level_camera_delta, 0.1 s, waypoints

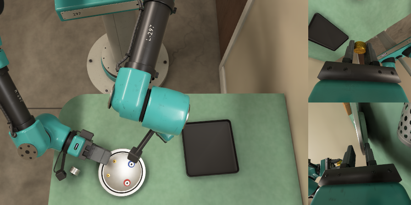R -148 862 151, 90 29 -34, -19 94 29, 27. L 3 722 209, -9 98 15, -69 -17 71, 29. Camera 1769, -1 94 35, 100 1 0

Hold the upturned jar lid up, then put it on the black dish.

R501503498503485496484 L500500500500500500472
